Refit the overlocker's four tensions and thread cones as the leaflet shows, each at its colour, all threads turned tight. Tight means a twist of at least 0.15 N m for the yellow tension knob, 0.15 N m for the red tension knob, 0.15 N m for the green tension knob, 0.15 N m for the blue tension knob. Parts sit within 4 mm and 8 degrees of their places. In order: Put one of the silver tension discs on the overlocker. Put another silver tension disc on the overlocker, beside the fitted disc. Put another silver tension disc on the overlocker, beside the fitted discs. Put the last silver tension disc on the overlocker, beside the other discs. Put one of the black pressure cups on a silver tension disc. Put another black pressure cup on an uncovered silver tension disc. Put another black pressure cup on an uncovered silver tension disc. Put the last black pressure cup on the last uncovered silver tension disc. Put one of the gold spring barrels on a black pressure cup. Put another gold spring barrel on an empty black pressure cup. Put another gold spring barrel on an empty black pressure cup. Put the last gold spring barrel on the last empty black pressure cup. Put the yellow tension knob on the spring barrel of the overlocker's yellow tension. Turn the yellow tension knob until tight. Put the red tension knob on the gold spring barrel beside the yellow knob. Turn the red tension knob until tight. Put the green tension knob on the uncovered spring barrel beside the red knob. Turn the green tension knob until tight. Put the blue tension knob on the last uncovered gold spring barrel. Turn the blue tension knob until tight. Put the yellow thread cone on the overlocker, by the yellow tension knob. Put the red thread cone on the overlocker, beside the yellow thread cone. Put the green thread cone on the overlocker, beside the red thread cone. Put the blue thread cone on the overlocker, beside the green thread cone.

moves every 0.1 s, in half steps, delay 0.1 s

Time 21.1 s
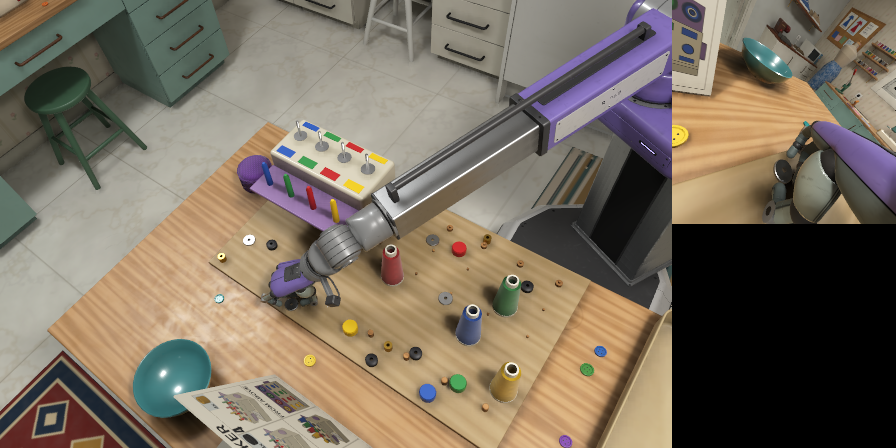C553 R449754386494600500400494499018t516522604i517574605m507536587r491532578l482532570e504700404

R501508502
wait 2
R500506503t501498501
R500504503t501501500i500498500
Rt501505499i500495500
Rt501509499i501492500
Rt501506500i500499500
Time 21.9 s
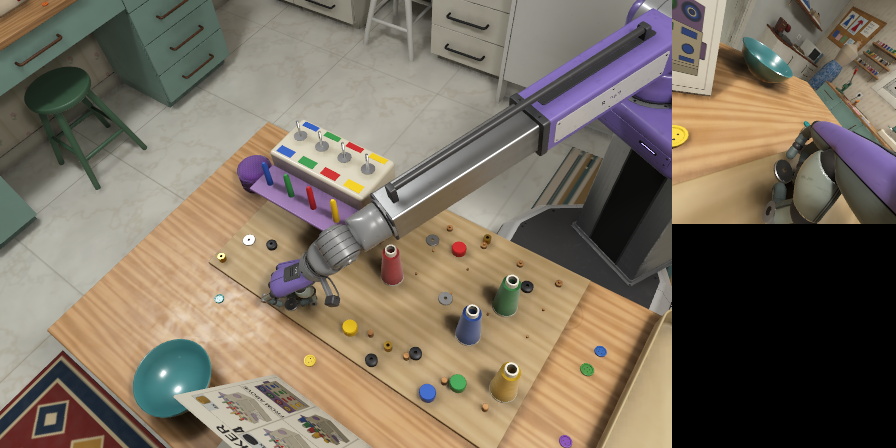C553 R449754386494600500400494499014t517524604i517570605m507536587r491532578l482532570e504700404

Rt501503499i501497499m500499498r500499498l501500499
R502502503t501503499i501496498m500498496r500499496l502499496
Rm500498496
Rt500503499i500496499m500498496r500499496l502499496
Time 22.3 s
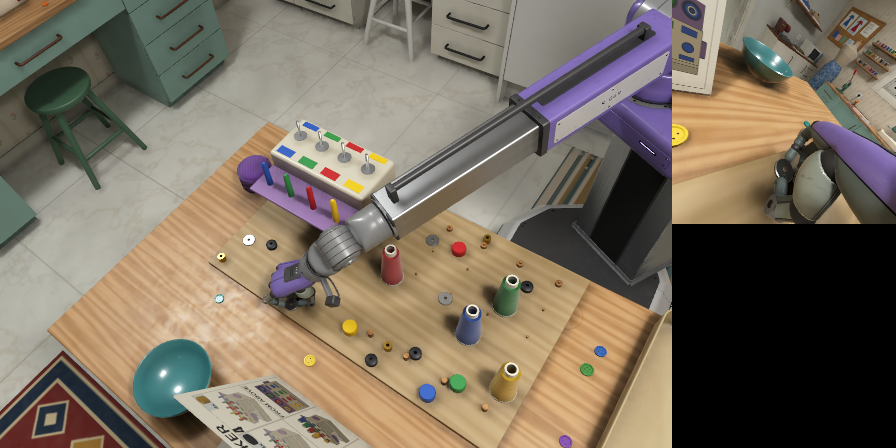C553 R449754387494600500400494499007t517528603i518566604m507535584r491531575l483531567e504700404

Rt500504499i500497499m500498496r500499496l501499496
Ri500498500m500498496r500499496l501499496
Ri500497500m500499496r500499496l501500497
Rt501504499m500499496r500499496l501500497
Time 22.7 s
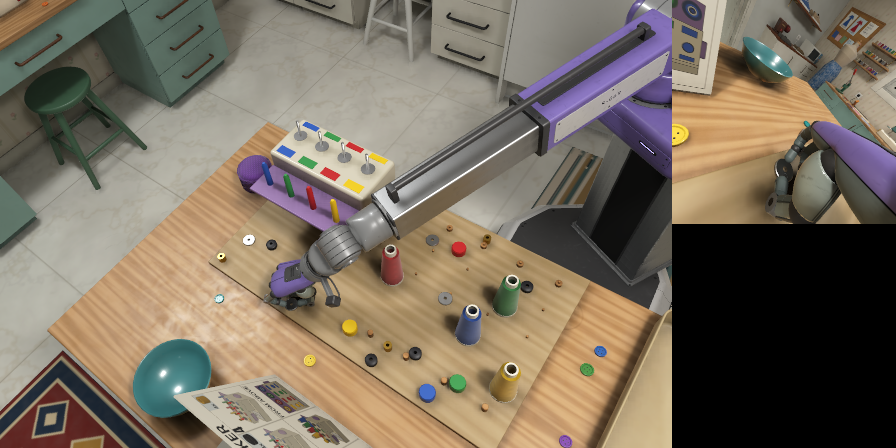C553 R449754387494600500400494499005t517529603i518566604m507532579r492530571l483530562e504700404

Rt501505499i501495499m500499496r500499496
Rm500499496r500499496l500500497
hold
Rm500500497r500500496l500500498
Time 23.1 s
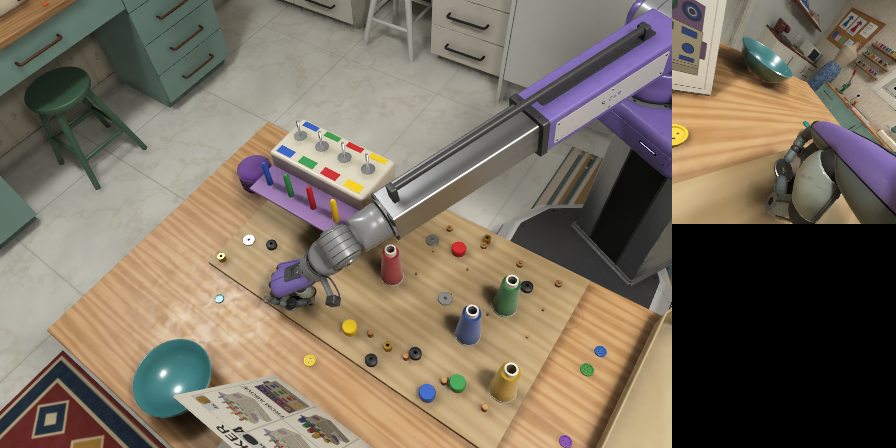C553 R449754387494600500400494499004t518529604i518565605m507532574r492529567l483530558e504700404

hold
hold
Rm500500497r500500497
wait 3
R501502502
hold
R501500502
hold
R501498502
hold
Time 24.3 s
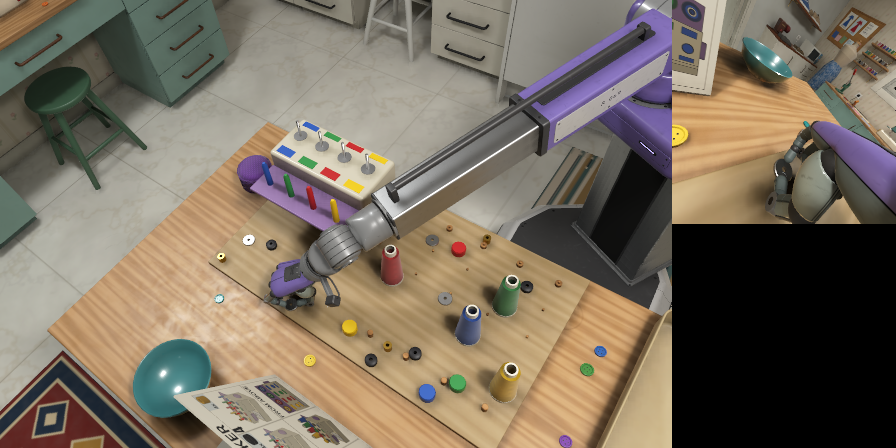C553 R449754387494600500400494499004t518529604i518565605m507532570r492528565l483530557e504699404

R501496502
R501488502t500506498i501494498m500501499l501501500
R501480502
R502466503
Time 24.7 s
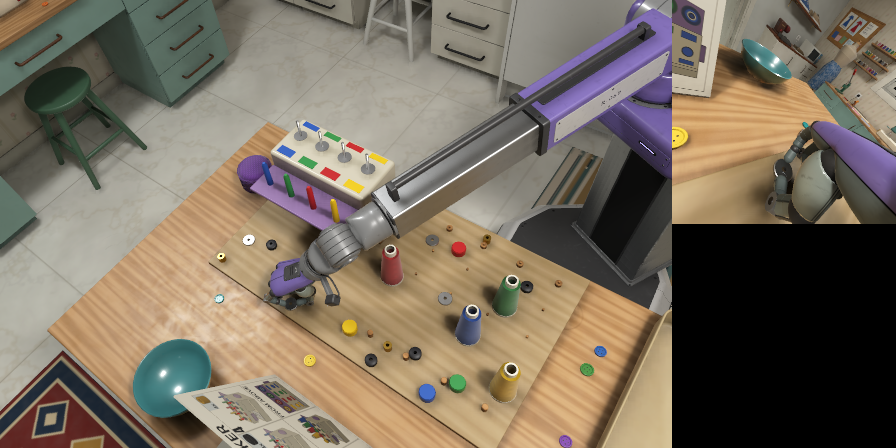C553 R449752386494600500400494499004t518530605i518565605m507532570r492529565l483531556e504698404

R504454505
R510438510
R516428515497500500500
R524414522
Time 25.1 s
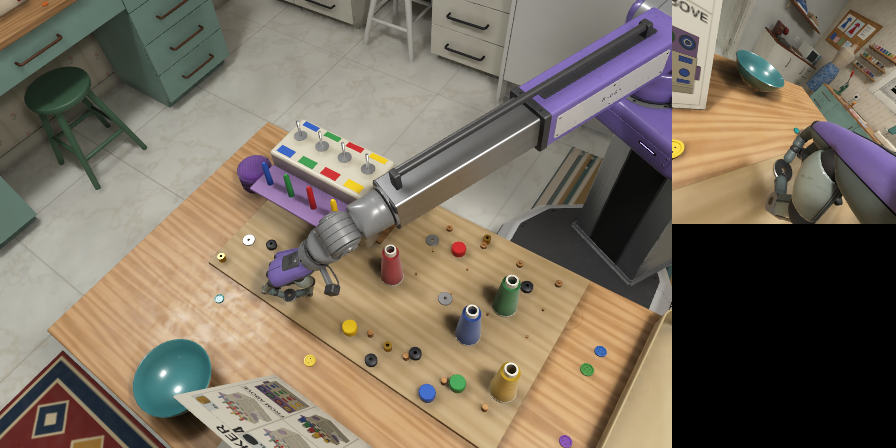C553 R450740388494600499400494499004t518530605i518565605m507533570r492529564l483531556e506688405

R532406529496502501500
R539398536
R544396539496500501500
R547396543496500501500
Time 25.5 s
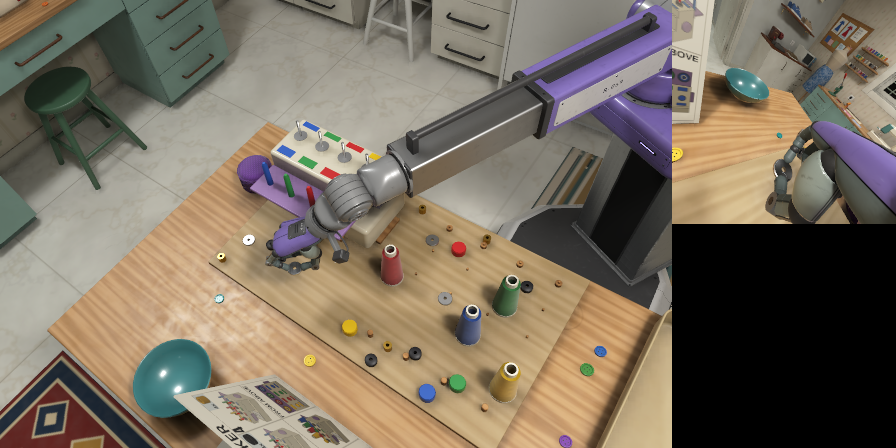C553 R456723393493600497400493500004t518530605i518565605m507533570r492529564l483531556e512675410

R550398547494500502500
R553402551493502500500
R556408555
R561416565494500499500
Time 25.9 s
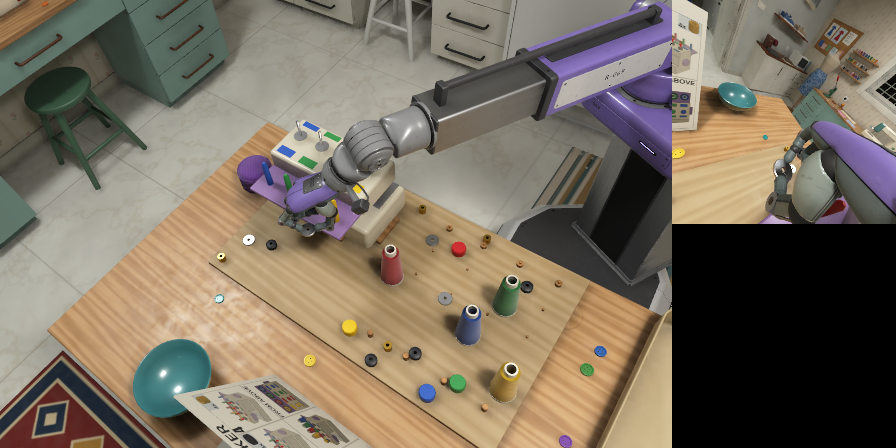C553 R468701403492599493400492501004t518530605i518565605m507533570r492529564l483531556e525655423

R565428574494500502500
R569442586494500502500
R571456592496500501500
R572472593494500499500
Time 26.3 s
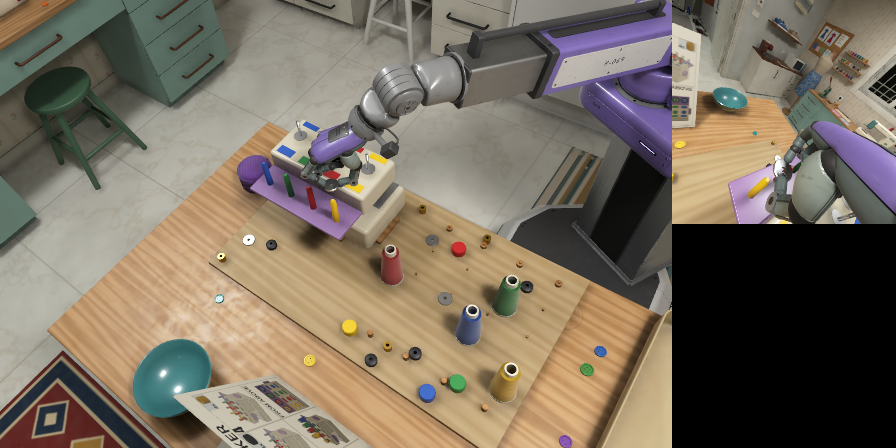C553 R481688419491599489400491501004t518530605i518565605m507533570r492529564l483531556e540646439

R569486593494500499500
R559502583496500501500
R546516565
R529526538
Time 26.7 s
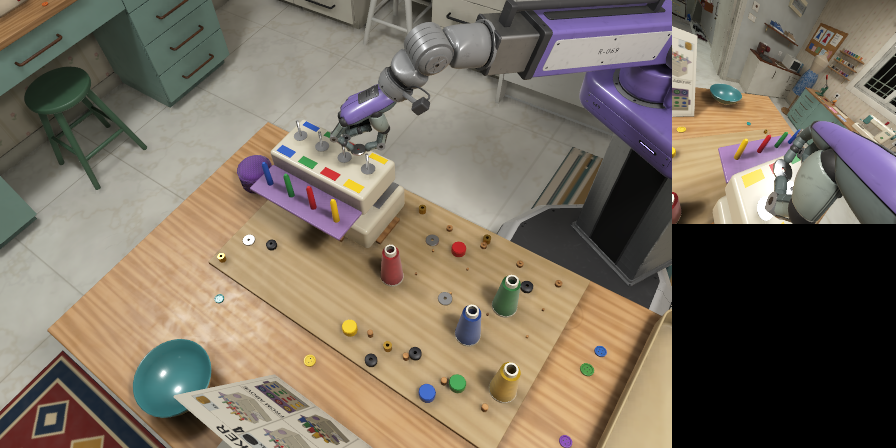C553 R494688434490598486401490501004t518530605i518565605m507533570r492529564l483531556e553646453

R513530518
R504524505
R500514503
hold
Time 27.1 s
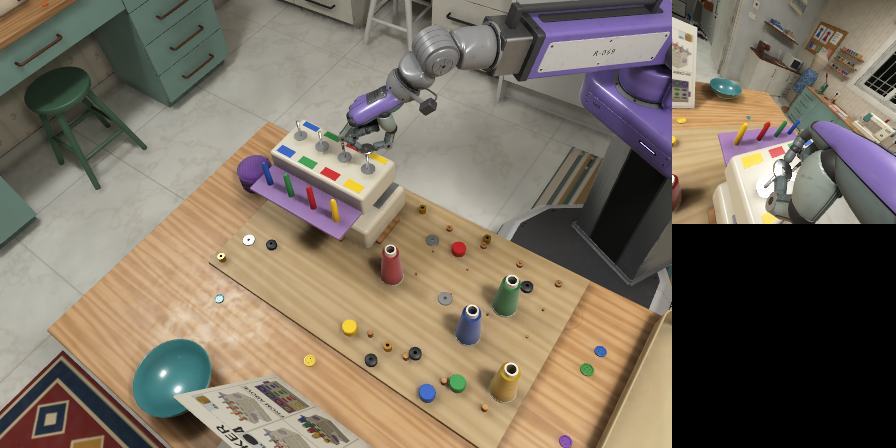C553 R495692436490599486400490502004t518530605i518565605m507533570r492529564l483531556e554650455

hold
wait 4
R503508500
R503514500
R501514502
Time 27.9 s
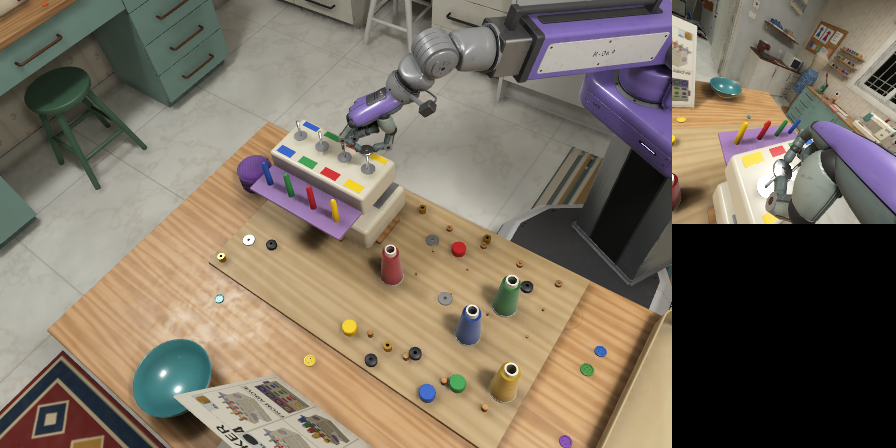C553 R495693436490599486400490502004t518530605i518565605m507533570r492529564l483531556e554650455

R501510502
R502508503
R502508503
hold
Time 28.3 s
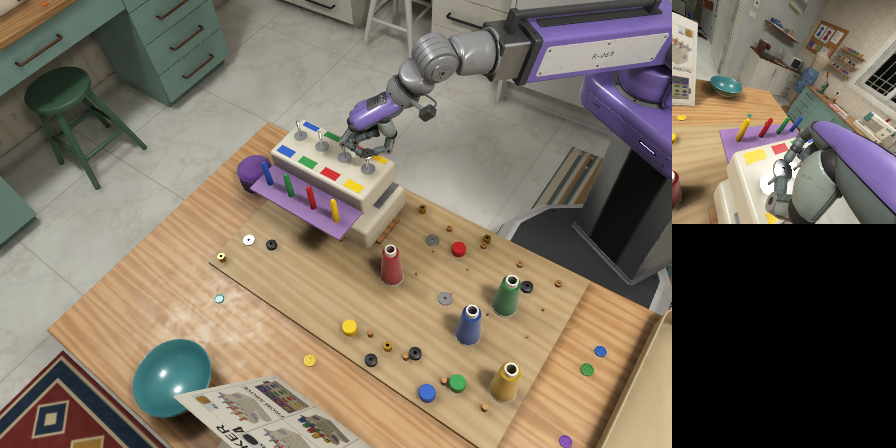C553 R495695436490599486400490502004t518530605i518565605m507533570r492529564l483531556e555653455

R501502502
hold
hold
R501516502
R501534502
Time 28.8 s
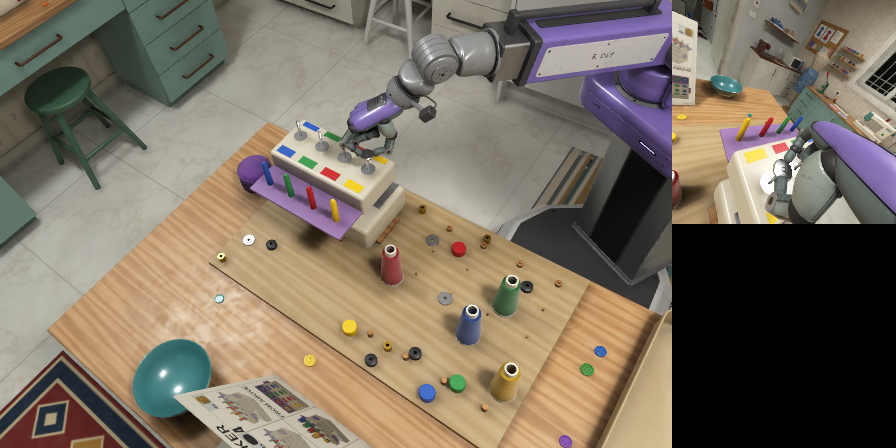C553 R495696436490599486400490502004t518530605i518565605m507533570r492529564l483531556e554654455

R501544502
R502540503
R502530503
R502518503t500504498i501496498
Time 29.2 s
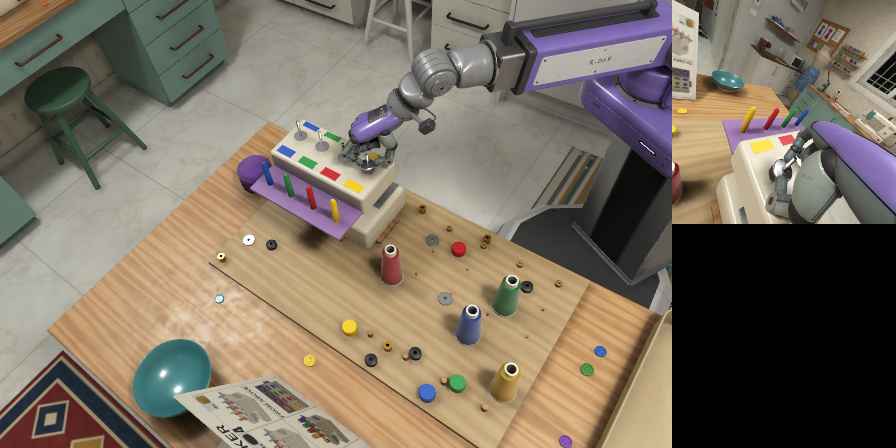C553 R495704436490599486400490502004t518530605i518565605m507533570r492529564l483531556e555660455

Rt500502499i500499499r500500499
R501502502t500499500i500501500r500501500
Rr499500500
Rt500498500i500501500r499500500
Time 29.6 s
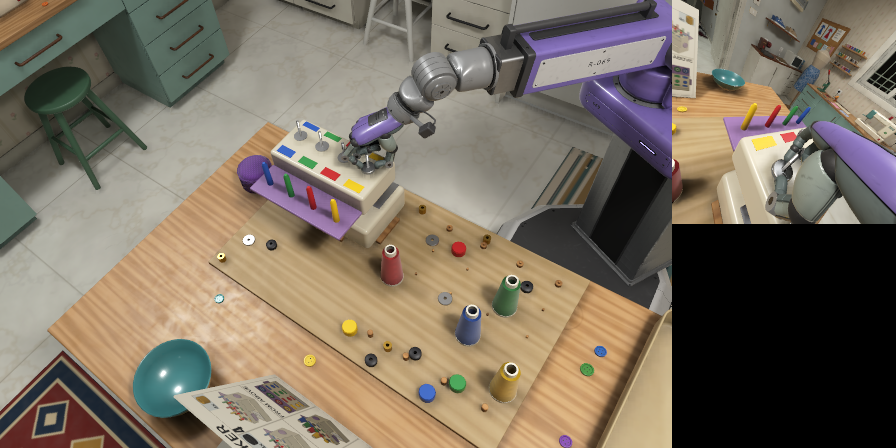C553 R495705436490599486400490502005t518529604i518566605m507533570r492529565l483531556e555661455

Rt500497500i499504500m500501506r500500503l500500502
Rt500494500i499507500m500502509l500499506
Rt499494501i498507500m500502509r500502509l500500506
Rt499496500m500503509l499501509
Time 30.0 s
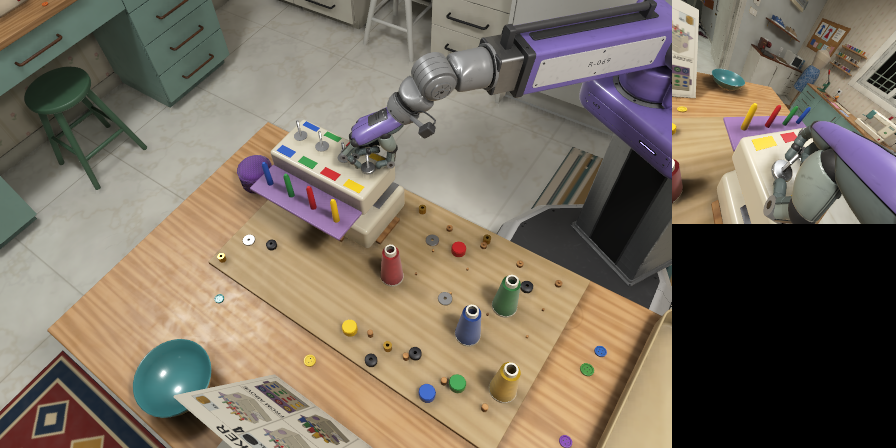C553 R495705436490599486400490502014t518524605i517572605m507534577r492529569l483531561e555661455

Rt499498500m500502507r499501506l499501505
Rm499501507r499501505l499501507
Rl500501502
Rm500501502l500501504
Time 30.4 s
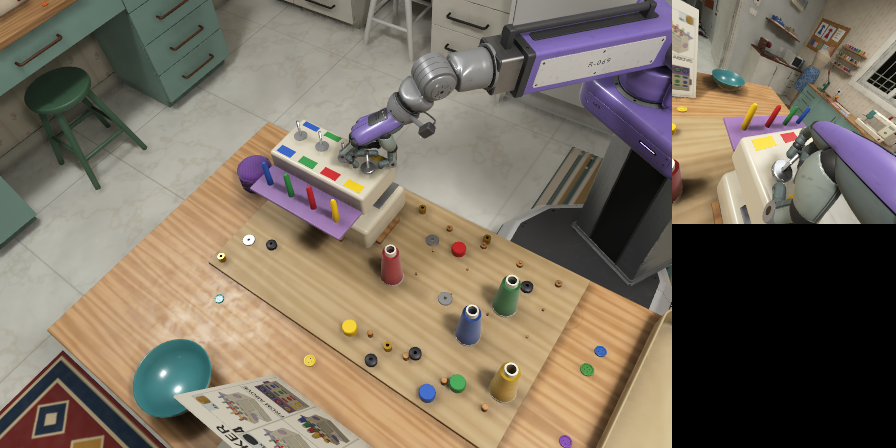C553 R495705436490599486400490502018t517522605i517574605m506536586r491531577l482532568e555661455

Rm500501501
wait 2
R501490502
R501476502
R502454503
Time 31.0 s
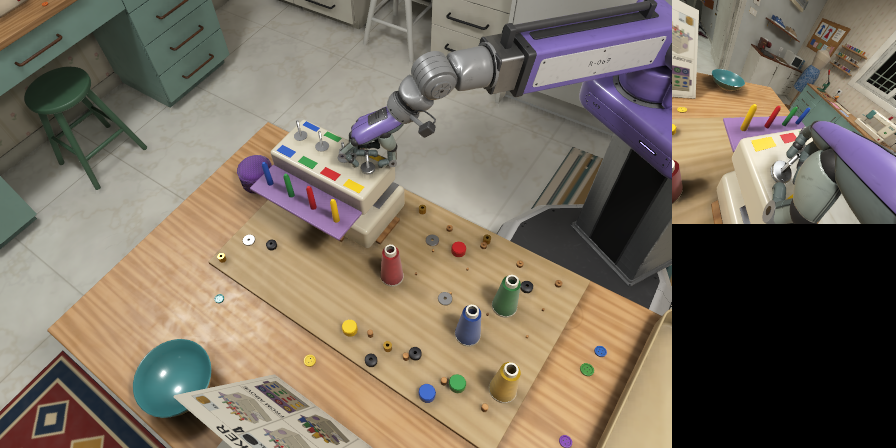C553 R495703436490599486400490502018t517522605i517574605m506536586r491531578l482532570e555659455

R502434503
R501426502
R501428502
R501444502
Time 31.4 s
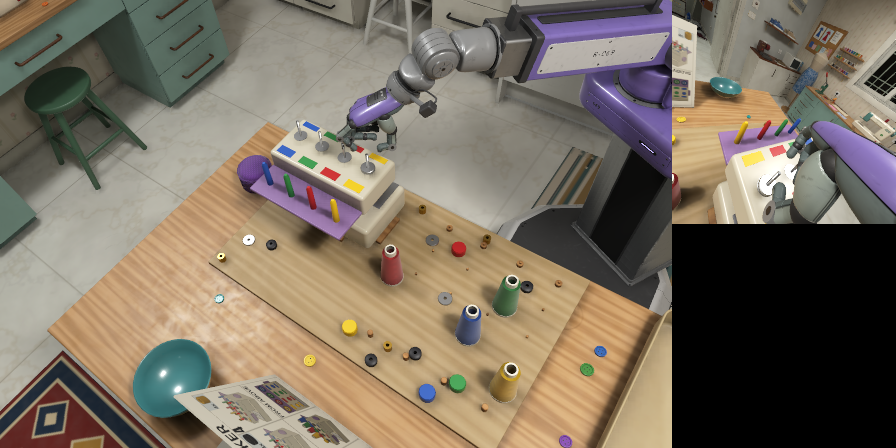C553 R495689436490599486400490502018t517522605i517574605m506536586r491531578l482532570e554648455

R501462502
R501480502
hold
hold
